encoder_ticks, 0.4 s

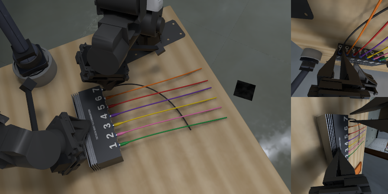R joints 49 7 126 10 63 58, 224 58 58, 1 69 -72, -1 72 69, 0. L joints 45 -33 146 48 64 -49, 156 143 51, -9 -52 -85, 99 -15 -1, 16. Camera 496 88 643, -41 17 -90, 47 88 -4
2608,2133,3486,2159,2768,2706,0,2559,1667,3704,2596,2781,1488,16

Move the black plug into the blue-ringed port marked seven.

2608,2133,3486,2159,2768,2706,0,2488,1659,3609,2733,2756,1405,16
